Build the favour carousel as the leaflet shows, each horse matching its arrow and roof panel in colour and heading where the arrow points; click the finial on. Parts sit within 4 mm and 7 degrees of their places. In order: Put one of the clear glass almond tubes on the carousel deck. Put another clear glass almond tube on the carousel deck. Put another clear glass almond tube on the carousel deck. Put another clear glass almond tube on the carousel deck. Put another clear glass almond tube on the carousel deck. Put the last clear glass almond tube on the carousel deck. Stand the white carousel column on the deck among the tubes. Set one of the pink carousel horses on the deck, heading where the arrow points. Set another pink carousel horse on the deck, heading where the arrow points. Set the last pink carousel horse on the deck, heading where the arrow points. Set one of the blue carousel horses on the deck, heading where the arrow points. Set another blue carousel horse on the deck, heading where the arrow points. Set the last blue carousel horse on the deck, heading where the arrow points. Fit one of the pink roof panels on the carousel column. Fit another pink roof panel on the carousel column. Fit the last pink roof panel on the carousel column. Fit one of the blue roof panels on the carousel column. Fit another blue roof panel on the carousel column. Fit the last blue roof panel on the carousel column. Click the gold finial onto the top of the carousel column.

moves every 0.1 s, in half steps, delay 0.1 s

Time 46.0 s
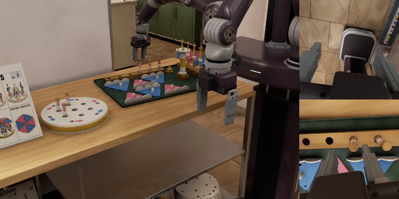C523 R482634713488598517582500558044e522540654 L542603464499600500442500581094e582496489

R504496500
hold
hold
hold
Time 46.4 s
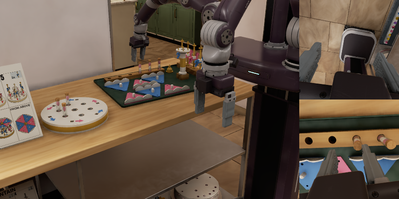C523 R482634712488598517582500558044e522540654 L541603463500600500442500581094e582496489

hold
R505504501500502500500
R513514511
R514528515501502502500
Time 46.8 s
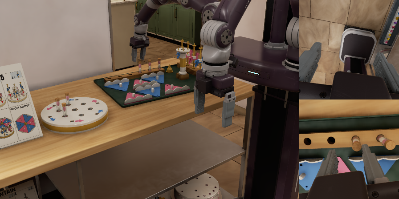C523 R482635713488598517582500557044e522541654 L541603463500600500442500581094e582496489

R511540514501504502496
R506538510
R501526506500500500491
R499518503
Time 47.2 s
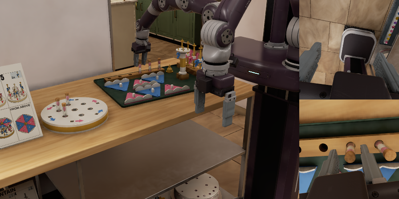C523 R483643716488598517583500556032e522549656 L541603463500600500442500581094e581496489

R500514500
hold
hold
R502498499
R502498499502500499478
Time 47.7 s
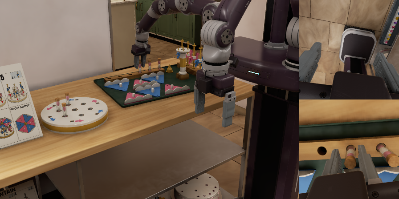C523 R483646716488598517583500556032e522553657 L541603463500600500442500581094e581496489

hold
hold
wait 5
R503498501
hold
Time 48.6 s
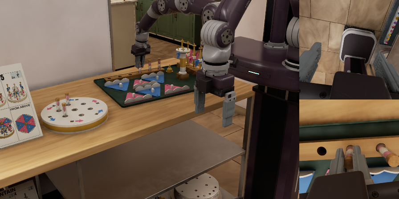C523 R483646716489598518583499556017e522553657 L541603463500600500442500581094e581496489

hold
hold
R503486498
R503470498
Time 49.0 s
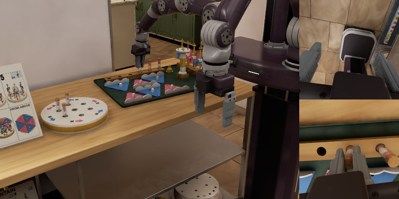C523 R483645716489598518583499556017e522553657 L541603463500600500442500581094e581496489

R502438499
R500412496
R492402482498496501500
R482410462498492501500
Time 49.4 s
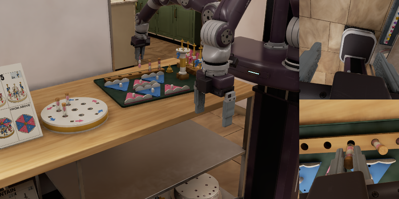C523 R483631716488598518583500556017e523542656 L541603463500600500442500581094e581496489

R465438433499486498500
R449466407499478498500
R443488392497474499500
R439494385498474501500
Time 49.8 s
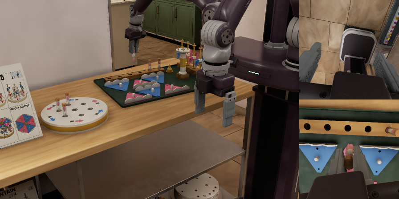C523 R474620700486598517575499566017e520527647 L541603463500600500442500581094e581496489

R439496385498474501500
R440496384498474501500
R440498384498474501500
R439500385497474499500
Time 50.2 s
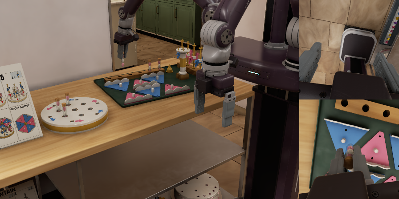C523 R461620675483598514561499580017e513520635 L541603463500600500442500581094e581496489

R439504385497472499500
R439508385498472501500
R440514384498474501500
R440518384498474501500
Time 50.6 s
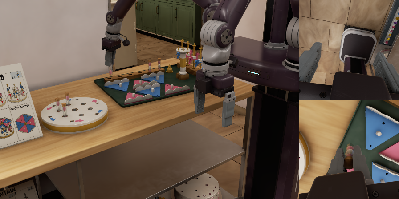C523 R447622650481598510543499590017e506520622 L541603463500600500442500581094e581496489

R439520385498474501500
R439520385498474501500
R439520382498472501500
R442518386499474503500
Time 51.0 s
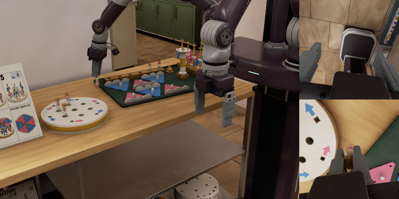C523 R433626624481598505525500597017e498525610 L541603463500600500442500581094e582495489

R447514399499476503500
R456508414498480501500
R472504445498488501500
R489500474499494503500
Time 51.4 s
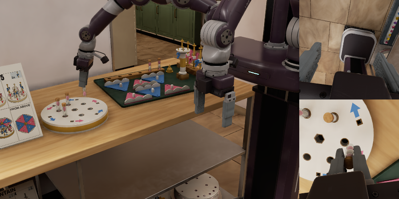C523 R423629604480598502509500600017e492533598 L541603463500600500442500581094e582495489

R497498490
R501496497498498501500
hold
hold
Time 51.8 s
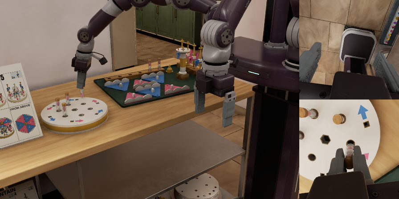C523 R422630602479598501507501600017e491535597 L541603463500600500442500581094e582495489

hold
R503502498
R504506500
R504508500
R504508500
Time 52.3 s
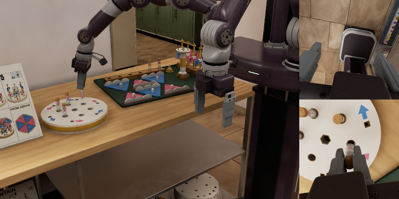C523 R422631602479598501507501600017e491535597 L541603463500600500442500581094e582495489

R504508500502500499500
R504508500
R503508498
R502508499
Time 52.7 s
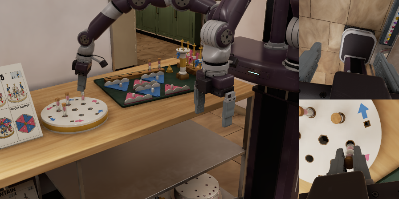C523 R422633602480598501507500600017e490537597 L541603463500600500442500581094e582495489

R502508499
R503508501
R504508500
R504508500
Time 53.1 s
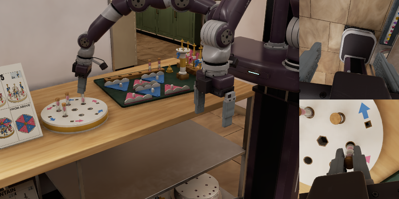C523 R422636602480598501507500600017e490539597 L541603463500600500442500581094e582495489

R502508499
R502508499
R504508500
R503508501
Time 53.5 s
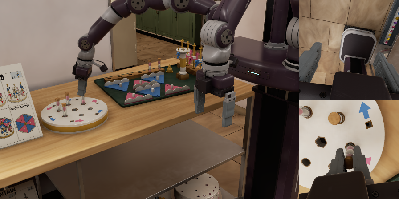C523 R422638602480598501507500600017e490541597 L541603463500600500442500581094e582495489

R502508499
R502508499
R503508501
R504508500
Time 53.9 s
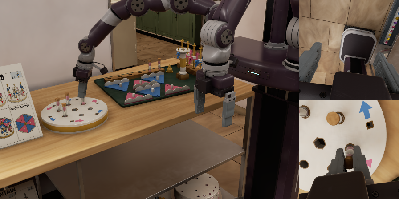C523 R422641602480598501507500600017e489543597 L541603463500600500442500581094e582495489

R503506498
R503506498
hold
hold
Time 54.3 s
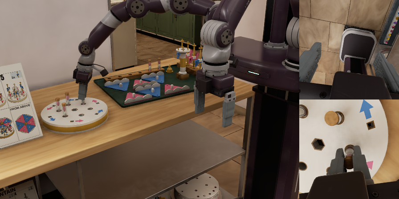C523 R422643602480598502507500600017e489545597 L541603463500600500442500581094e582495489

hold
R503498501500500500527
hold
hold
hold
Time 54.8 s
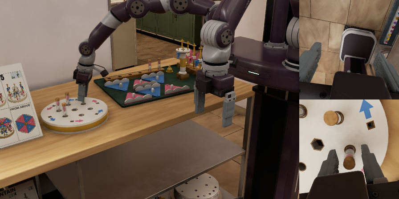C523 R422643602480598502507500600044e489545597 L541603463500600500442500581094e582495489

hold
hold
R502484499
R502466499
R504434500
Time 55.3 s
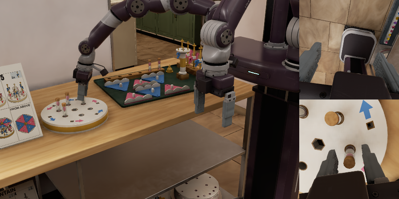C523 R422641602480598502507500600044e489544597 L541603463500600500442500581094e582495489

R508408505500502500500
R519406524500506500500
R532422546500512500500
R550452577500520500500
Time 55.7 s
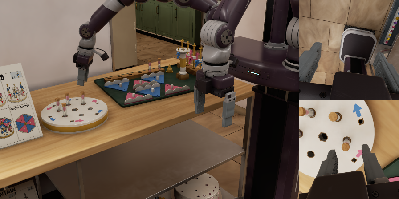C523 R424624606479598502510500599044e493530598 L541603463500600500442500581094e582495489

R566480600499524498500
R575494611499526498500
R577498615502528499500
R578498612502528499500
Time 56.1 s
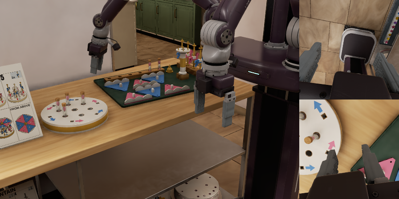C523 R438620628480598505528501596044e500520608 L541603463500600500442500581094e582495489

R578498612501528497500
R577498615502530499500
R579500614502530499500
R577498615500528500500
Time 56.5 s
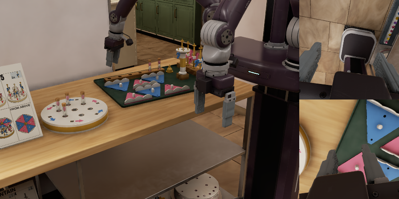C523 R454620653481598510548501587044e508516621 L541603463500600500442500581094e582496489

R577498615500528500500
R577500615502530499500
R577500615502530499500
R578498616502528499500
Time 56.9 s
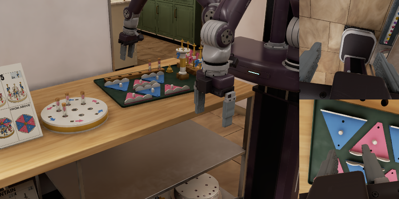C523 R470620678484598513566501575044e516517634 L541603463500600500442500581094e581496489

R580500615502528499500
R580506615502528499500
R576516613502528499500
R572544606502528499500
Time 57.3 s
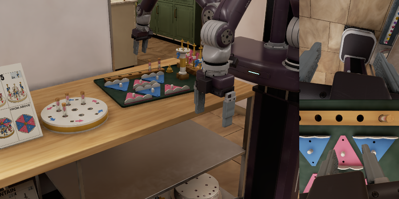C523 R487621703487598515580501560044e525522647 L541603463500600500442500581094e581496489

R566568596502524499500
R546562566503516501500
R526542536504510500500
R513518513
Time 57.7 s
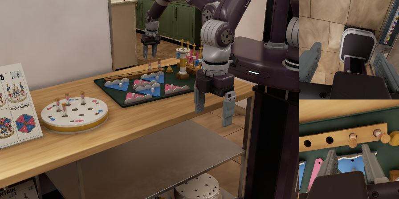C523 R498633720490598517588501547044e530538658 L541603463500600500442500581094e581496489

hold
R502498499
hold
hold
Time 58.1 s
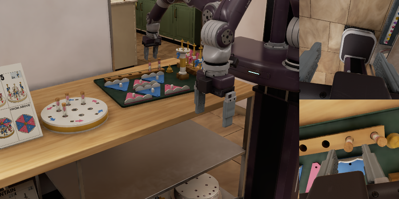C523 R499635721490598518589500546044e531541659 L541603463500600500442500581094e581496489

hold
R499510503
R499526505
R497538507
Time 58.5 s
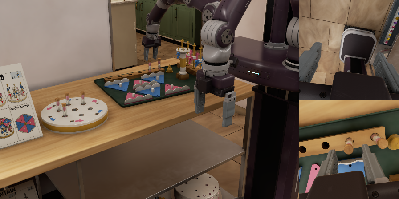C523 R498637722490598518589500546044e530542659 L541603463500600500442500581094e581496489

R496540509501500502488
R497532507
R499520503
R501508502
